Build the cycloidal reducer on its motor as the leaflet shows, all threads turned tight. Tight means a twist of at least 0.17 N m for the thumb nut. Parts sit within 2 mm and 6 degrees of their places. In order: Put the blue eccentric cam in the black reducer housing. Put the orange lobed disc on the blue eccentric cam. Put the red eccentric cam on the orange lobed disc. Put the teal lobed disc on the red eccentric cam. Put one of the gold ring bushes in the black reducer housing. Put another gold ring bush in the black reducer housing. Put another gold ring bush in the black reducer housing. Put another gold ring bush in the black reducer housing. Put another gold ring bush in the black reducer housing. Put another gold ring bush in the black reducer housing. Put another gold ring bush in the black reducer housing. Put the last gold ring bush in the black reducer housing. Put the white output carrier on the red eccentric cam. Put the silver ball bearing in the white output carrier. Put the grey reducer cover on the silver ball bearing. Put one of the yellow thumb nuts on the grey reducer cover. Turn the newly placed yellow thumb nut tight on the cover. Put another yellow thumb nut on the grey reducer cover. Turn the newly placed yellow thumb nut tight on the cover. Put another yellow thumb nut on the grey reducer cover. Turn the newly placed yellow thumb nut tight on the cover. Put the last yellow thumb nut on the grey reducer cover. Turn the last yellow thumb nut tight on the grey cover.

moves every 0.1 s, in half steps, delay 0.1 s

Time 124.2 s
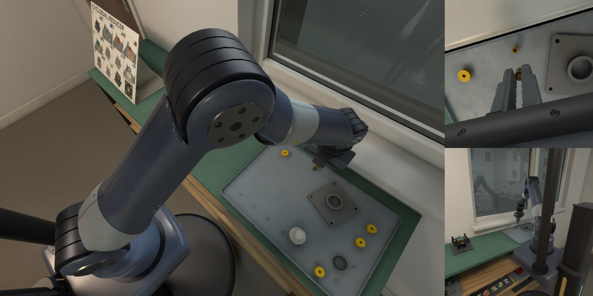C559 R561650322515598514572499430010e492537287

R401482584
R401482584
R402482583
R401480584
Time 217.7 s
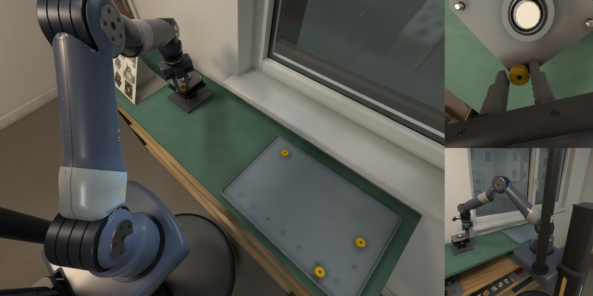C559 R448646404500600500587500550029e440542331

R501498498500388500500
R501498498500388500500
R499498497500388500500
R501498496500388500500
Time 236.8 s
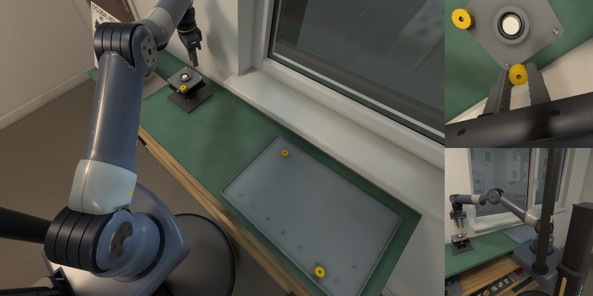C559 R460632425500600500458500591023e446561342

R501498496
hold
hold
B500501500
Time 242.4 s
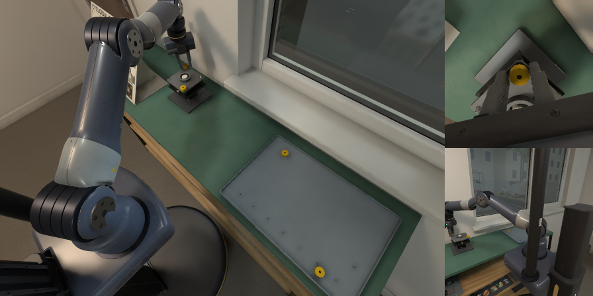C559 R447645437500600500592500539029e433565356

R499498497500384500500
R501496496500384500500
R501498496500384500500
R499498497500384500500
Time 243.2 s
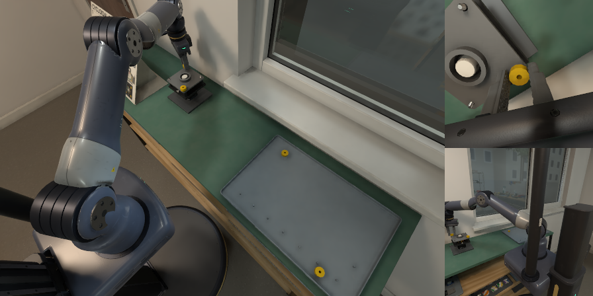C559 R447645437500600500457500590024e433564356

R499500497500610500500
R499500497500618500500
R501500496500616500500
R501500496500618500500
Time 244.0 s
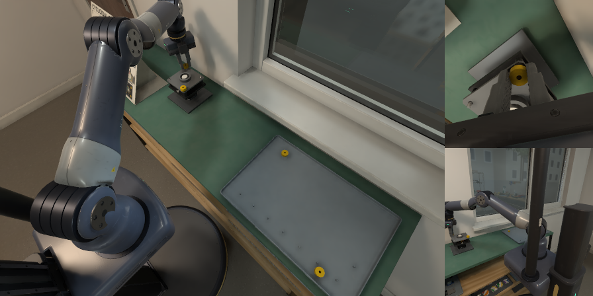C559 R447645437500600500594500533022e433564356

R501500496500618500500
R501500496500618500500
R499500494500616500500
R499500494500616500500
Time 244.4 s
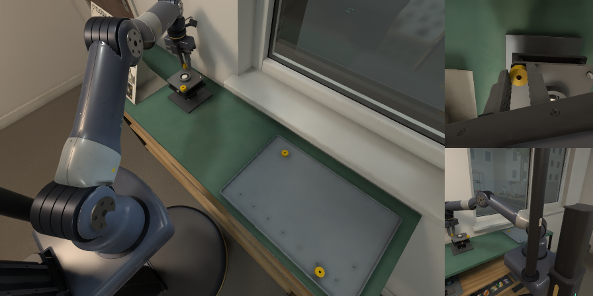C559 R448645437500600500586500448022e434564356

R498500496500618500500
R498500496500610500510
R498500496500568500507
R499496497500514500500
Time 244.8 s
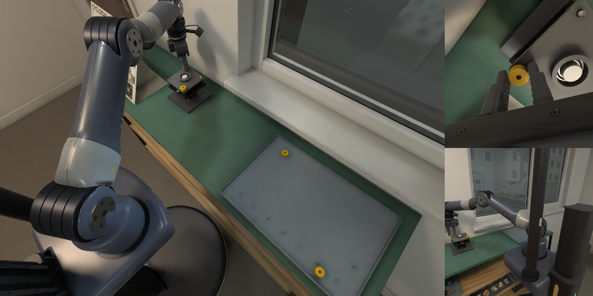C559 R448645437500600500521500402031e433564356

R501496498500452500500
R501496498500406500500
R499498497500388500500
R499498497500384500500
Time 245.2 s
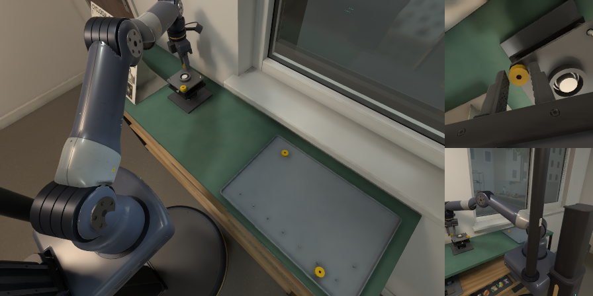C559 R448645437500600500561500420029e433564356

R499498497500384500500
R499498497500384500500
R499498497500384500500
R499496497500384500500
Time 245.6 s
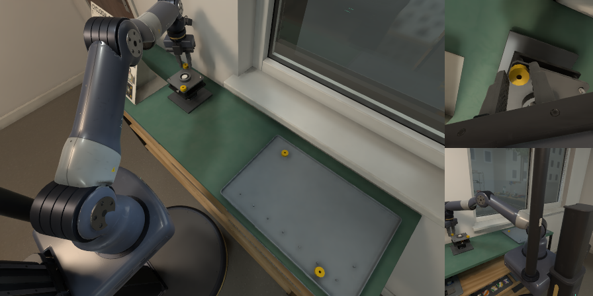C559 R447645437500600500600500496029e433564356

R499496497500384500500
R499498497500384500500
R499498497500384500500
R501498496500384500500
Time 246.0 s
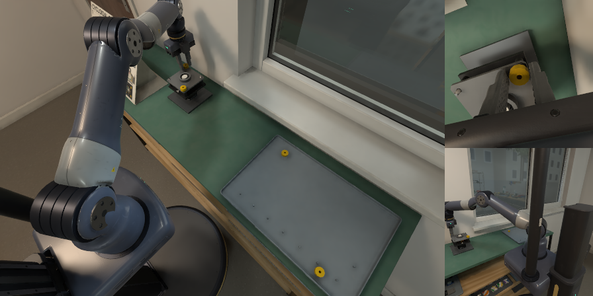C559 R447645437500600500567500574029e433564356

R501498496500384500500
R499498497500384500500
R499498497500384500500
R499498497500392500500
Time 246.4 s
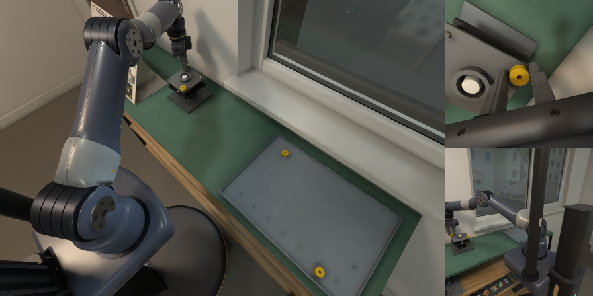C559 R447645437500600500485500599029e433564356

R501498498500432500500
hold
hold
hold
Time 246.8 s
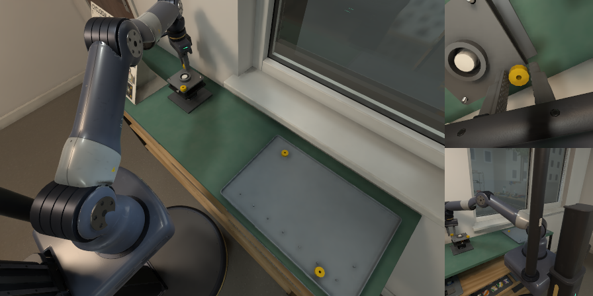C559 R447645437500600499447500585029e433565356

R499498497502548501489
R499498497502598501500
R499496497500616500500
R499496497500618500500
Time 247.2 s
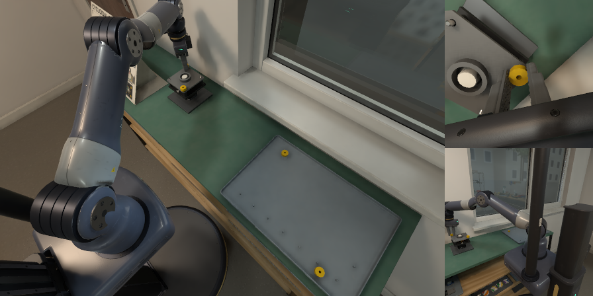C559 R447645437499600500491500600023e434564356

R499496497500618500500
R499496497500616500500
R499498497500618500500
R499498497500616500500
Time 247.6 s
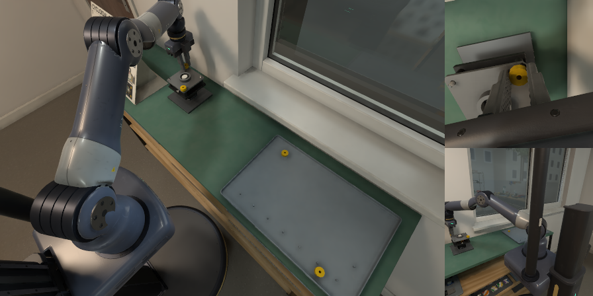C559 R447645437500600500572500570023e433564356

R499496497500616500500
R499496497500616500500
R499496497500618500500
R499496497500616500500
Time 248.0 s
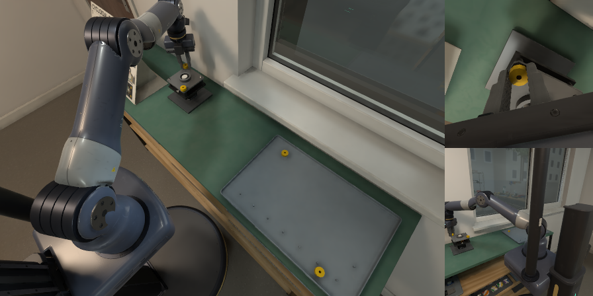C559 R448645437500600500599500490023e433564356

R499498497500616500500
R499498497500616500500
R499496497501618498500
R499496497501608498510
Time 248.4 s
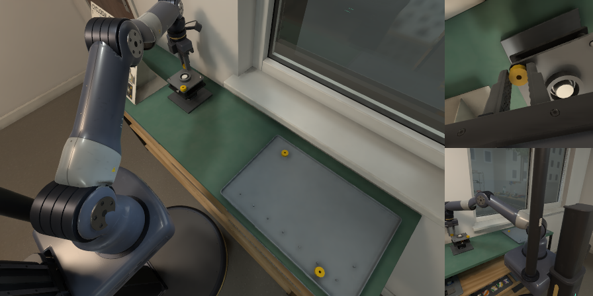C559 R448645437500600500555500417023e434565356

R499496497502566501507
R499498497502514501500
R501498496500454500500
R501498496500408500500
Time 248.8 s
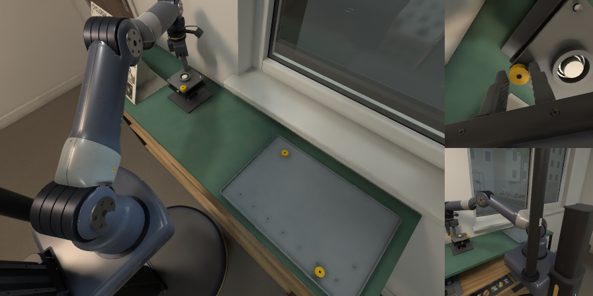C559 R447645437500600500525500403030e433564356

R499498497500386500500
R499498497500382500500
R499498497500384500500
R499498497500384500500
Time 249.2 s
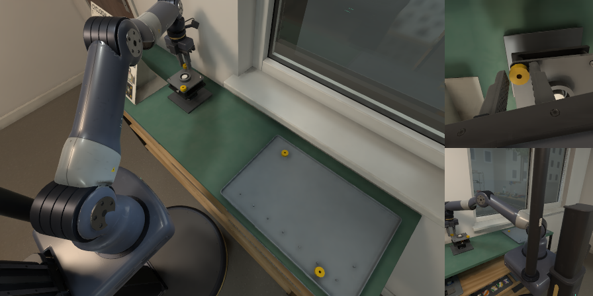C559 R447645437500600500589500454030e433564356

R499498497500384500500
R499498497500384500500
R499498497500384500500
R499498497500384500500
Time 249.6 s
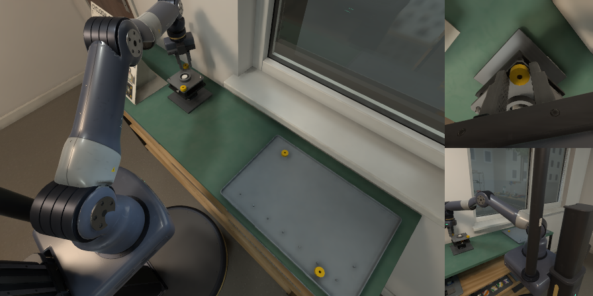C559 R447645437500600500592500539030e433564356

R499498497500384500500
R502498497501384498500
R502498497501384498500
R499496497500384500500
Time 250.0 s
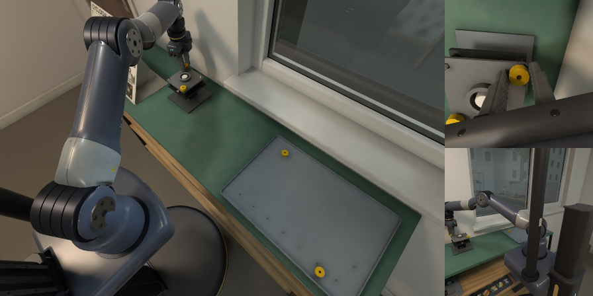C559 R448645437500600500529500596030e433564356

R499498497500384500500
R499498497500398500489
R499498497500480500500
R499498497500568500500
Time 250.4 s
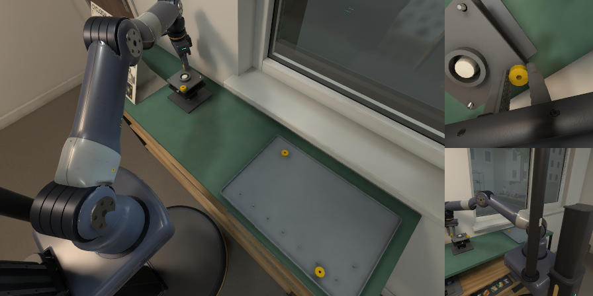C559 R447645437500600500457500590023e433564356

R499498497500610500500
R499498497500616500495
R499498497500618500500
R499498497500618500500
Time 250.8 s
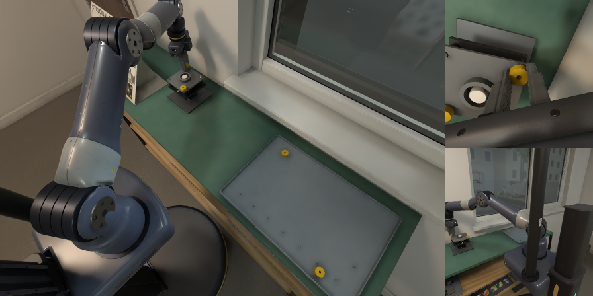C559 R447645437500600500535500594022e433564356

R499498497500616500500
R499498497500616500500
R499498497500616500500
R501498496500616500500
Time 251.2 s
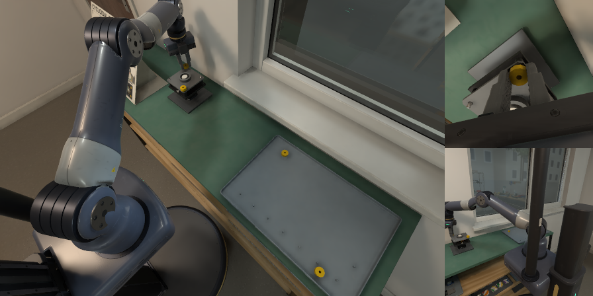C559 R447645437500600500594500533022e433565356

R501498496500618500500
R501498496500616500500
R499498497501616498500
R499498497500618500500
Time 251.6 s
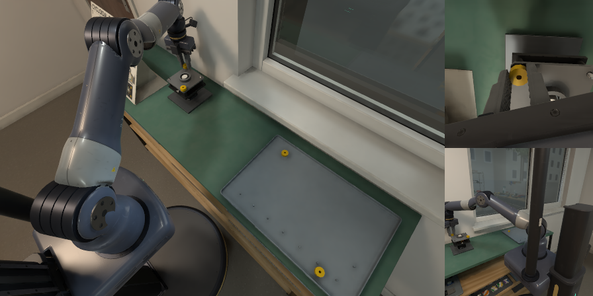C559 R448645437500600500586500449022e434565356

R498498496500618500500
R498498496500608500510
R498498496500566500507
R499498497500514500500
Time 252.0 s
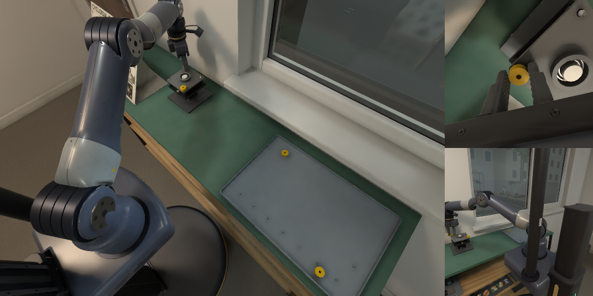C559 R447645437500600500522500402031e433564356

R501496498500454500500
R502498497500406500500
R501498498500386500500
R499498497502384501500
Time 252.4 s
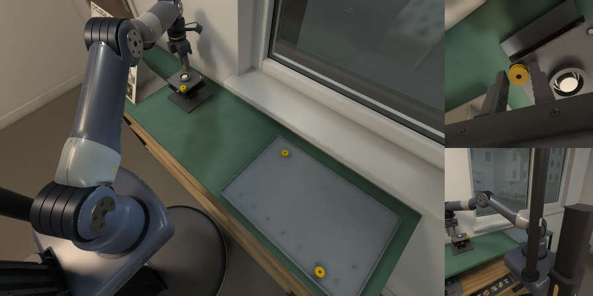C559 R447645437500600500560500420029e433565356

R499498497502384501500
R499496497500384500500
R499498497500382500500
R499498497500382500500
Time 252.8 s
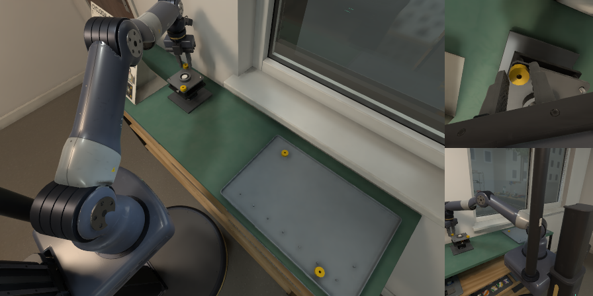C559 R447645437500600500600500496029e433564356

R501498496501384498500
R499498497501384498500
R499496497500384500500
R501498498500384500500
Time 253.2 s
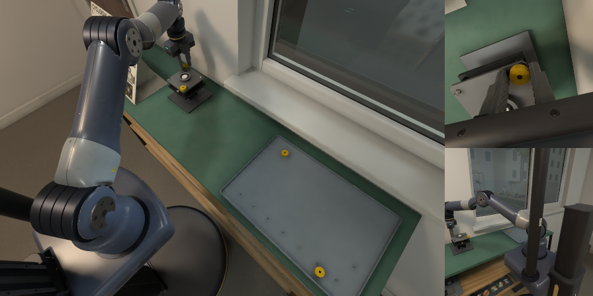C559 R447645437500600500567500574029e433564356

R499498497500384500500
R499498497500384500500
R499498497500382500500
R501498496500392500500
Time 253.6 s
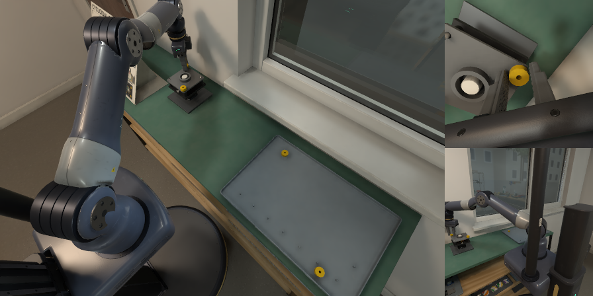C559 R447645437500600500486500599029e433564356

R501498496500432500500
hold
hold
hold
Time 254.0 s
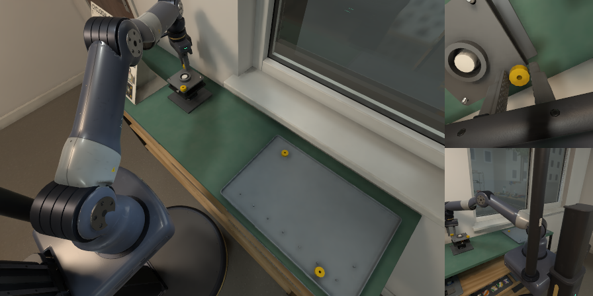C559 R447645437500600500447500585029e433564356

R499498497500548500489
R499498497501598498500
R501498498501616498500
R499496497500616500500
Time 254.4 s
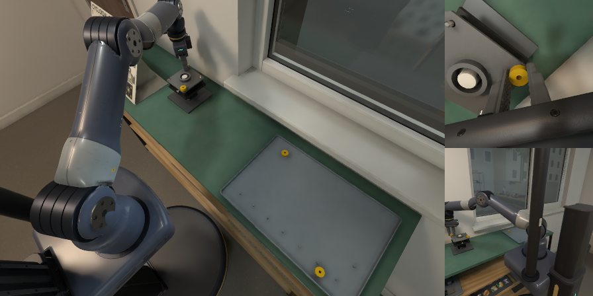C559 R447645437500600500492500600023e433564356

R499496497502616501500
R499496497502616501500
R499496497500616500500
R499496497500618500500
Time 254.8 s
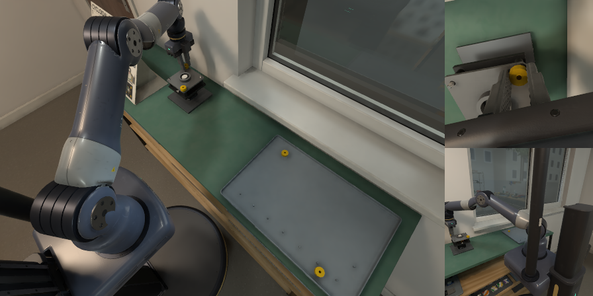C559 R447645437500600500571500570023e433564356

R501496496500616500500
R501496496500616500500
R501496496500618500500
R501496496500618500500
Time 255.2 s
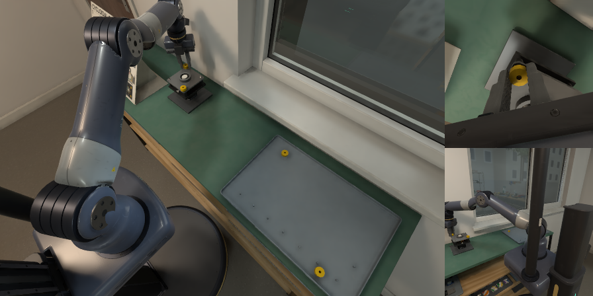C559 R448645437500600500599500490023e433564356

R499496497502616501500
R499496497502616501500
R498496496500616500500
R498496496500608500510
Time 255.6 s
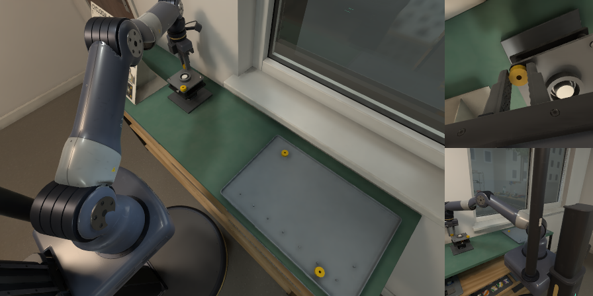C559 R448645437500600500555500417023e433564356

R498496496500566500507
R499496497500514500500
R501498498500454500500
R501500498500408500500
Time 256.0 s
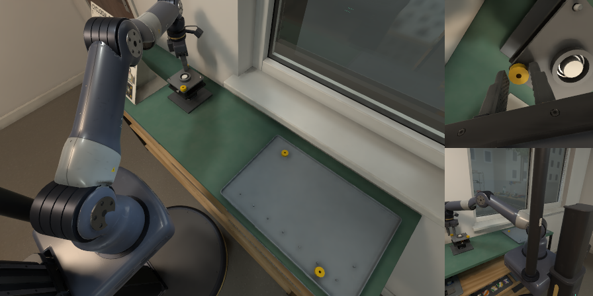C559 R447645437500600500525500403030e433564356

R499500497500386500500
R499498497500382500500
R499496497500382500500
R499498497500384500500
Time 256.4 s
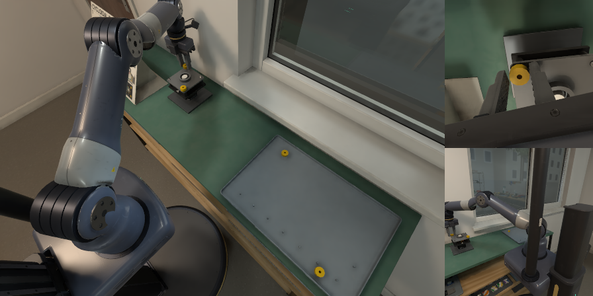C559 R447645437500600500589500454030e433565356

R499498497500384500500
R501498496500384500500
R501498496500384500500
R499498497500384500500
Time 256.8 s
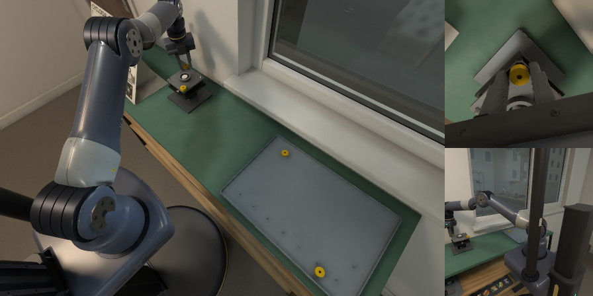C559 R447645437500600500592500539030e433564356

R499498497500384500500
R499498497500384500500
R499496497500384500500
R499498497500384500500
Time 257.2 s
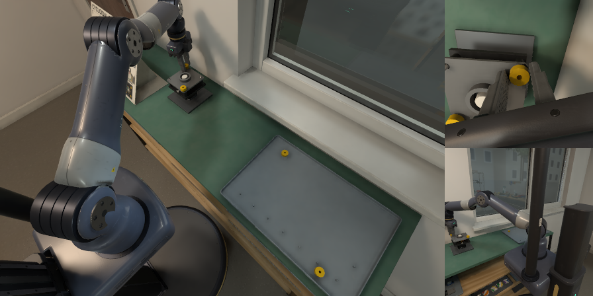C559 R447645437500600500529500596030e433564356

R499498497500384500500
R501498498500400500489
R501498498500480500500
R501498496500568500500
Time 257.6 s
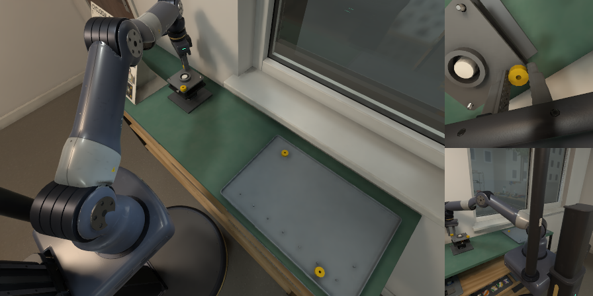C559 R447645437500600500457500590024e433565356

R499498497500610500500
R499498497500618500500
R499498497501618498496
R499498497501618498500
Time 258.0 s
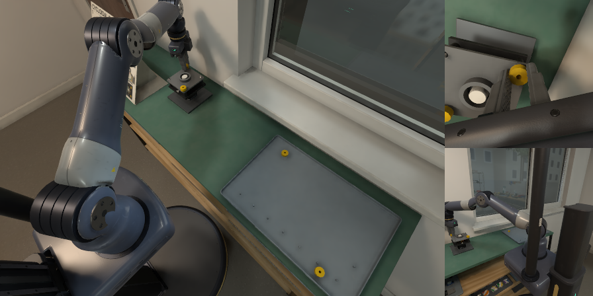C559 R448645437500600500534500594023e434565356

R499498497500618500500
R499498497502616501500
R499498497502618501500
R499498497500616500500
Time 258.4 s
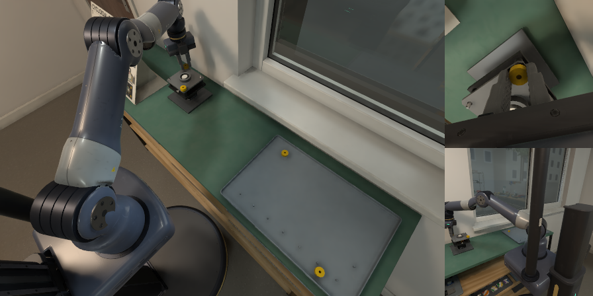C559 R448645437500600500594500533023e433564356

R499498497500618500500
R499498497500616500500
R499498497500618500500
R499498497500618500500
